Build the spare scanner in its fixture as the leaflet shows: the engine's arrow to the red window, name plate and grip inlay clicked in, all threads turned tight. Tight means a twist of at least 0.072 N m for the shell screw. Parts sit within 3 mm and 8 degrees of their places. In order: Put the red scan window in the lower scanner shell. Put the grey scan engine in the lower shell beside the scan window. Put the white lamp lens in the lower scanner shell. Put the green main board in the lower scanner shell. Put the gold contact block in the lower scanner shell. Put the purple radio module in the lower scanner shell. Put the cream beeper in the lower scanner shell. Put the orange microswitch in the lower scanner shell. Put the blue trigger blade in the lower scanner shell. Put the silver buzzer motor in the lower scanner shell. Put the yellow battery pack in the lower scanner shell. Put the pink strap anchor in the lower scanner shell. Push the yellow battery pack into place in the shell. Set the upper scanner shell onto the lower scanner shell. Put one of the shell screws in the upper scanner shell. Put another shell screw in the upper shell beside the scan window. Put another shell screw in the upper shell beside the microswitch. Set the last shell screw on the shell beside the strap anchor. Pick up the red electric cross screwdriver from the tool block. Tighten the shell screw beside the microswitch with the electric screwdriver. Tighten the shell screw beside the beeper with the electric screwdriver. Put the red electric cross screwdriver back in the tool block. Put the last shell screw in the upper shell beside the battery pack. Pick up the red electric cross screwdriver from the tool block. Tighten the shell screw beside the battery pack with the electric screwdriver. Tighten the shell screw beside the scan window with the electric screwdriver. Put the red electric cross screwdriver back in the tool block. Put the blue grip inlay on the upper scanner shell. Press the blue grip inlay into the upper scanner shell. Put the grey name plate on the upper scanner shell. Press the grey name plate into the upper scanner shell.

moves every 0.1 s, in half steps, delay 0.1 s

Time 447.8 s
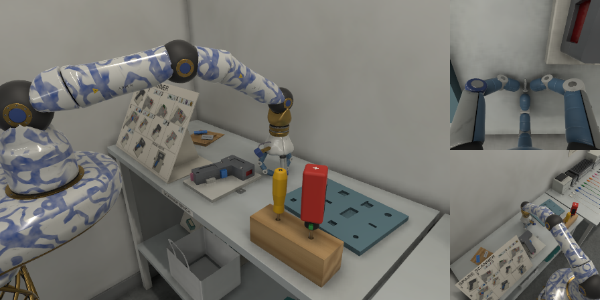C524 R536625466500600500480500598020t500482632i515509633m484509632e472527432

R500504500
hold
hold
Rt500505500i496498500m504498500
hold
Ri496498500
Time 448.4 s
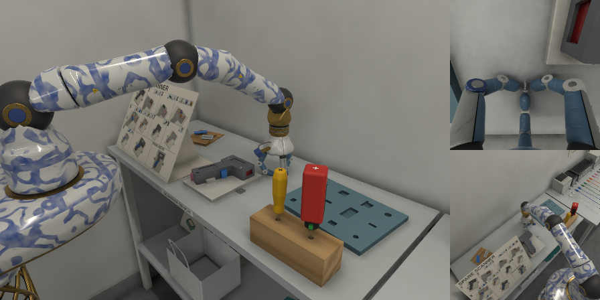C524 R536625466500600500480500598016t500485632i514508632m486508632e472527432

Rt500504501i496498501m504498501
Ri496498501m504498501
Rt500503501m504498501
Rt500504500i496498500m504497500
Rt500499500i499500500m500499500
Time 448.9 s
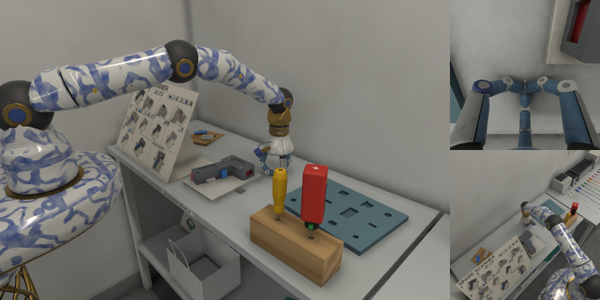C524 R536625466500600500480500598005t500490633i509505633m491505633e472527432

Rt500501498i497498497m503498497
Rt500502497i495497496m504497496
R498500499t500503498i496498497m504498497
R498492499
R501482498
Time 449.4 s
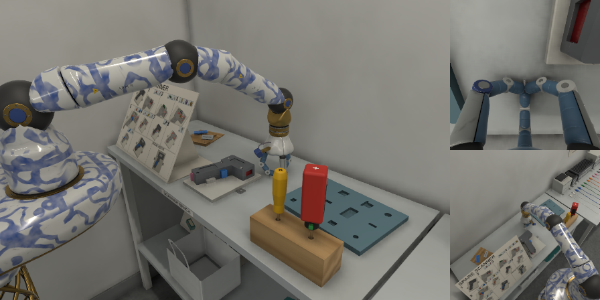C524 R536625466500600500480500598003t500491631i508504632m491505632e472526432

R501476498
R500482500
hold
hold
hold
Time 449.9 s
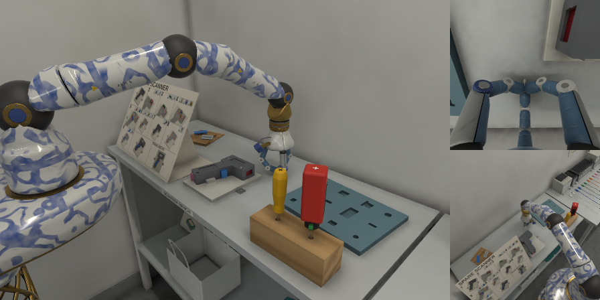C524 R536621466500600500480500598003t500491631i508504632m491505632e472524431

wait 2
R498496499500504500500
R499492497500510500500
R497486496500520500500
R496482494500530500500
R496476491500540500500
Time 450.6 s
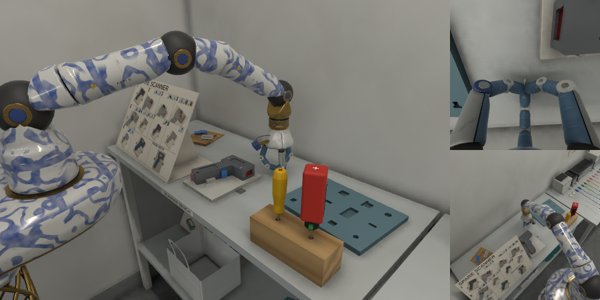C524 R536619465500600500491500600003t500491631i508504632m491505632e471522431

R492472489499548502500
R487474487499554502500
R485478486499554502500
R484482483499554502500
R481486484499554502500
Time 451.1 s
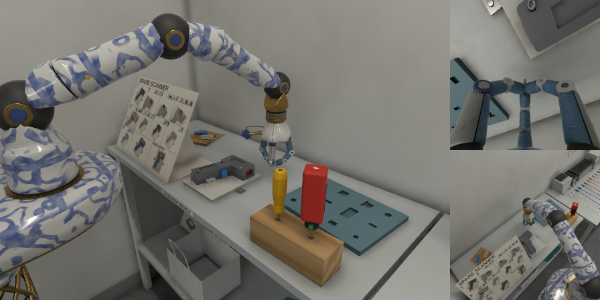C524 R533613462500600500538500592003t500491631i508504632m491505632e468513431

R477490484499552502500
R475492483500554500500
R475492483500554500500
R474494485499552502500
R473496487499554502500
